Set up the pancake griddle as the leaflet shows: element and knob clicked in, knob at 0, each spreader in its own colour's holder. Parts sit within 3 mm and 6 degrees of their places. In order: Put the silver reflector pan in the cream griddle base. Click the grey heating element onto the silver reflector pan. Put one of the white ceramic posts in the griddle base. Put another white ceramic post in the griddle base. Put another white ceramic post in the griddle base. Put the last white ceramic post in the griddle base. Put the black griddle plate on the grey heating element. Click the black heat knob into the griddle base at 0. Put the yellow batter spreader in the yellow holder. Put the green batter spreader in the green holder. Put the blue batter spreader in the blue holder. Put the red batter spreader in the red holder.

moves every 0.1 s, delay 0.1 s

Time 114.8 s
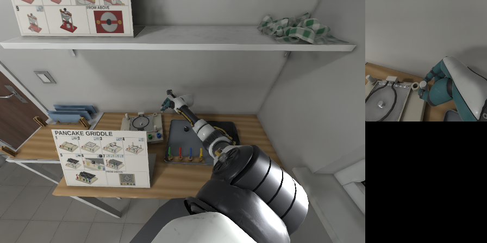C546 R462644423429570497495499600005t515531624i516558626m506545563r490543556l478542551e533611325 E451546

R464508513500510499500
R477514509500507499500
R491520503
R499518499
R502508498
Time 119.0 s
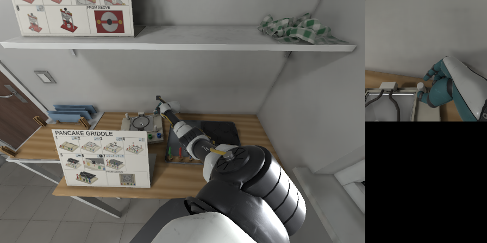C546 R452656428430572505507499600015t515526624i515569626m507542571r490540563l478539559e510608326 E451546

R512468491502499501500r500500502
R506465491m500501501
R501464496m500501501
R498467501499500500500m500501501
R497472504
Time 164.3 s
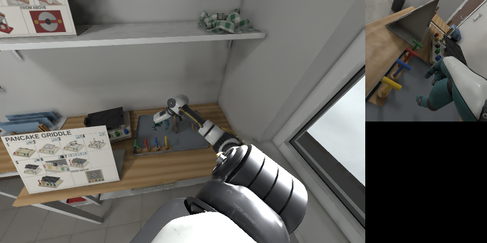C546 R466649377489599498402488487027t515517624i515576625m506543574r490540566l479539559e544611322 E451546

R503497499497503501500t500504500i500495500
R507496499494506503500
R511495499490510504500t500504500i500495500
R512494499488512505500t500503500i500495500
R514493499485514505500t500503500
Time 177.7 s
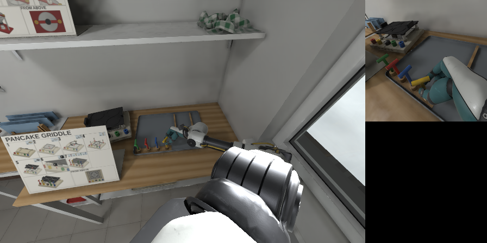C546 R475658363437571468456501590001t515534624i516556625m507544566r490541559l478540554e576606304 E451546

Rt500491500i499511500m500500502r500500502l500499501
Ri499511500m500499503r500500503l501498503
Rt500497500m500498504r500500503
Rm500499504r500501503l501499502
Rr500500502l500500502
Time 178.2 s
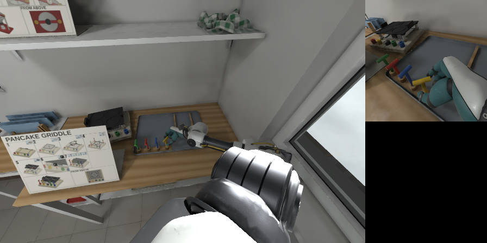C546 R475658363437571468456501590014t515525624i515567625m507543569r490541562l479539556e576606304 E451546

Rm500500502r500500502
Rm500500502
Rr500500502l500500501
Rm499501501
Rm499501501r500499501l501501501
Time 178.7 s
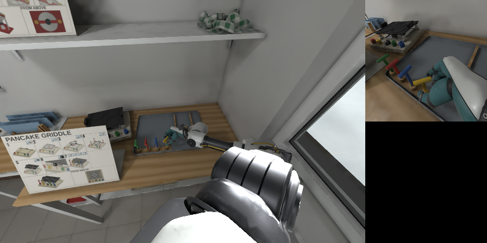C546 R475658363437571468456501590014t515526624i515568625m507542573r490541565l478539558e576606304 E451546

hold
Rm500501501
R501496500
R506491503
R512486506
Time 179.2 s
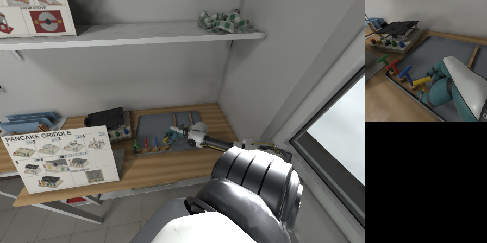C546 R475658363437571468456501590014t515526624i515568625m506543574r490540566l479539559e576605305 E451546

R515482507
R515481507
R514482506
R509486504
R504492501
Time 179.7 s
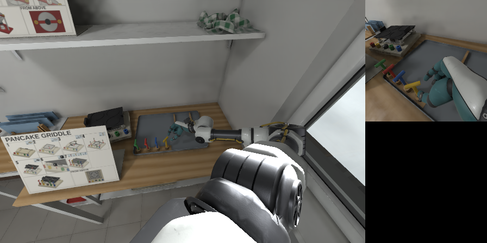C546 R482650367437571469456501590014t515526624i515568625m506543574r490540566l479539559e583585315 E451546

R500496499
hold
hold
hold
R500499500
R501500504501500499500
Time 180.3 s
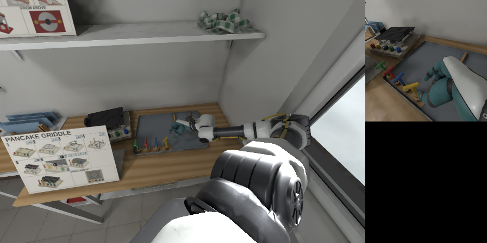C546 R484648367437571468456501590014t515526624i515568625m506543574r490540566l479539559e584580318 E451546

R503501509502501497500
R505502515502501494500
R507503518502501492500
R507503521502500492500
R508504520502499491500
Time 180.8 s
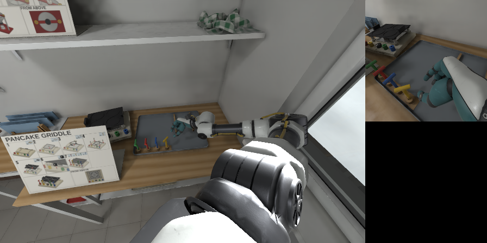C546 R486650373441575471457501590014t515526624i515568625m506543574r490540566l479539559e582580319 E451546

R507503518500497491500
R506500514499495492500
R502497509498492493500
R499493504497488495500
R494488499496485499500
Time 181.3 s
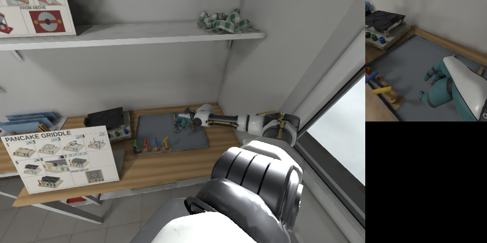C546 R490652382454583467452508587014t515526624i515568625m506543574r490540566l479539559e578583322 E451546

R491484495496484502500
R489480491497483505500
R488477490498483507500
R488475490499483508500
R488476490500485508500
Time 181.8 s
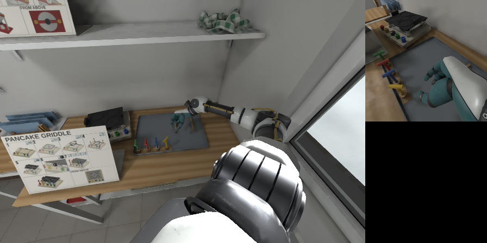C546 R487644379462578451429510570014t515526624i515568625m506543574r490540566l479539559e573584326 E451546

R491479492500488508500
R493483494500491507500
R495489496500494504500
R498494497500497502500
R499497498
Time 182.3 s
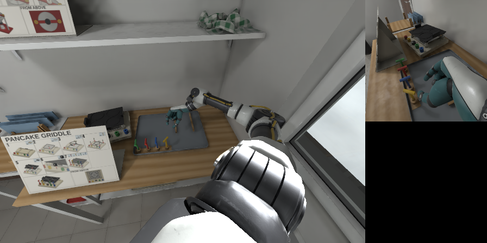C546 R482635375463574444416500555014t515526624i515568625m506543574r490540566l479539559e570585328 E451546

hold
hold
R497508495
R495517491
R492526486
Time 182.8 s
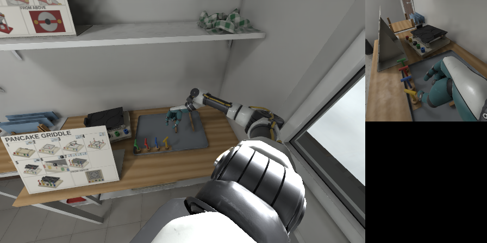C546 R482637374463573443416500554014t515526624i515568625m506543574r490540566l479539559e569586328 E451546

R490530484
R489532483
R489530483501501499500
R490525484
R491518486
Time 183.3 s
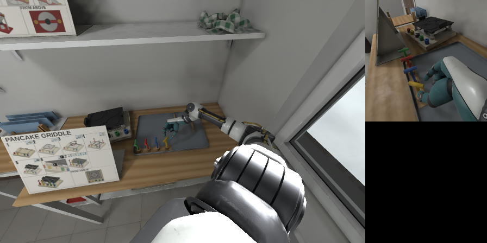C546 R477652366463574443416500554014t515526624i515568625m506543574r490540566l479539559e566599321 E451546

R493513489
R495508493
R497503496
hold
hold
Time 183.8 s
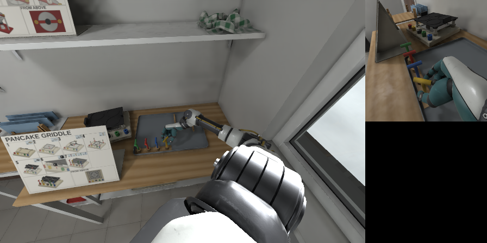C546 R475658363463574444416500555014t515526624i515568625m506543574r490540566l479539559e564605317 E451546

hold
Rt500504500i500496500
hold
Rt500504500i500495500
Rt500504500i500495500
Ri500495500
Rt500504500i500495500
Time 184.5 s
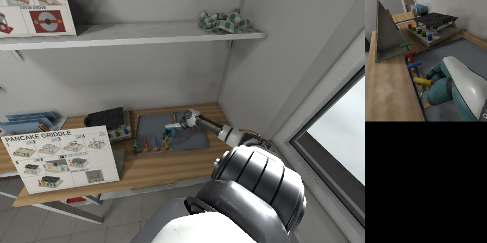C546 R475658363463574444416500555006t515532624i516562626m506543574r490540566l479539559e564605317 E451546

Rt500504500i501495500
Rt500504500i501495500
Rt500504500i501495500
Rt500502499i500497499
Rt500507498i501493497m500500498r500500498l500500499
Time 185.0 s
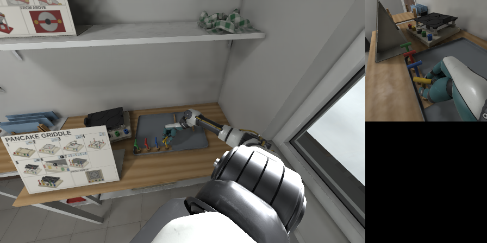C546 R475658363463574444416500555000t515535625i516557626m506543574r490540566l479539559e564605317 E451546

Rt501512496i502488495m500500497r500500497l500500497
Rm500500497r500500497
Rt501513496i501488496m500500497r500500497l501500497
Rm500500497r500500497
Ri502488496m500500497r500500497l501501498
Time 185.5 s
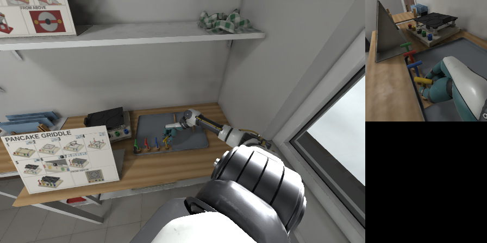C546 R475658363463574444416500555000t515536624i516556625m506544570r490540562l479539556e564605317 E451546

Rm500500497r500500497l500500498
hold
Rt502512496i502488495m500500497r500501497l500500498
R500498499
R499494499m500500497l500501498
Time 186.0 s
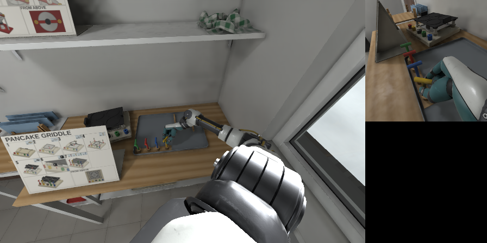C546 R475658363463574444416500555000t515536624i516555625m506544566r490540558l479540553e564605317 E451546

R499488499
R499482499m500501498r500501499l500501499
R500478500
R500474505500499500500
R502471512500497500500r499502499l500501500
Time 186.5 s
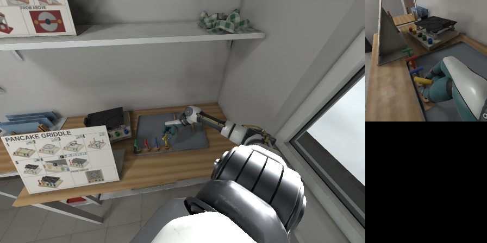C546 R475651363463574444416500555000t515536624i516555625m506545563r490541557l478541551e567601320 E451546

R504470521501496501500
R506472528501495501500
R507476529501495500500
R507480527501496500500
R506484522501497500500t502511497i502490497
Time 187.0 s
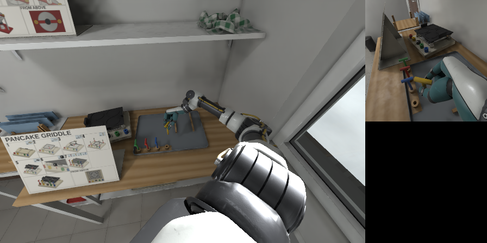C546 R478638375467575442412499548000t515536624i516555625m506545563r490543556l478542551e563594327 E451546

R505488517501497500500t502507498i501494498
R503493509t501505498i500495498m500500501r500500501l501499501
Rm500499502r500499502
Rl501499502
Rm500500502
